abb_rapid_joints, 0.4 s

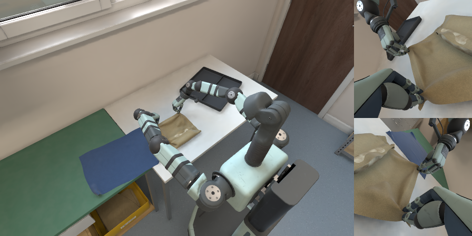R joints 103 11 39 43 7 -56 -86, 655 -100 830, 0 0 -100, 24 97 0, 0, tips 13 32 105, 20 41 105, 2 40 106, -10 38 102. L joints 101 9 48 40 21 -54 -96, 655 81 830, 1 0 -100, -25 97 -1, 0, tips 13 -32 105, 20 -42 105, 2 -40 106, -11 -38 103. Torso joints 614. Base. Camera -92 504 1875, 51 -41 -76, -63 -78 -1
T_ROB_R: MoveAbsJ [103.1,11.4,39.2,42.5,7.4,-55.7,-86.1], vmax, fine, tool0;
T_ROB_R: g_MoveTo 0.0;
T_ROB_R: Set_thumb [13.1,32.3,105.1];
T_ROB_R: Set_index [20.3,41.4,105.4];
T_ROB_R: Set_middle [1.7,39.6,106.0];
T_ROB_R: Set_ring [-10.5,38.3,102.3];
T_ROB_L: MoveAbsJ [101.3,9.5,47.6,39.7,21.0,-54.3,-96.0], vmax, fine, tool0;
T_ROB_L: g_MoveTo 0.0;
T_ROB_L: Set_thumb [13.0,-32.3,105.4];
T_ROB_L: Set_index [19.8,-41.9,105.5];
T_ROB_L: Set_middle [2.3,-39.8,105.7];
T_ROB_L: Set_ring [-10.9,-38.2,102.6];
Set_torso [614.3];
Set_base [0.0,0.0,0.0];

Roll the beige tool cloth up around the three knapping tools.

T_ROB_R: MoveAbsJ [112.6,17.6,41.0,60.8,11.9,-48.3,-86.9], vmax, fine, tool0;
T_ROB_R: Set_thumb [14.6,51.9,97.4];
T_ROB_R: Set_index [15.9,28.8,99.7];
T_ROB_R: Set_middle [3.6,33.1,102.5];
T_ROB_R: Set_ring [-10.5,38.2,102.3];
T_ROB_L: MoveAbsJ [109.5,17.5,50.5,58.5,24.5,-46.3,-95.2], vmax, fine, tool0;
T_ROB_L: Set_thumb [14.4,-53.4,96.9];
T_ROB_L: Set_index [16.5,-30.1,100.8];
T_ROB_L: Set_middle [4.1,-34.2,102.8];
Set_base [0.0,-0.1,0.0];
